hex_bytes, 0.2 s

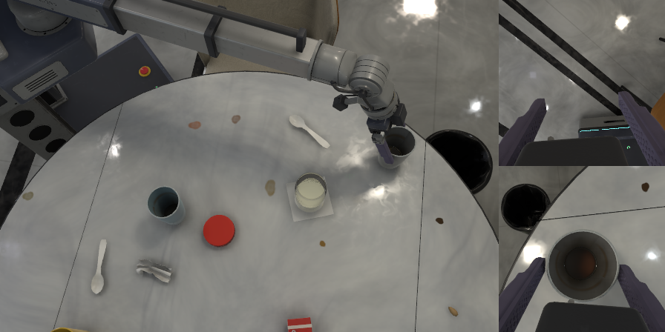R 242 946 402, 37 92 -15, -38 0 -93, 80. L -134 965 1424, 0 100 0, 57 0 -82, 80. Camera 1047, -8 93 35, 100 8 0

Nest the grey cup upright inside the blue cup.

8498018267FF80A7FF000800800800800800800000
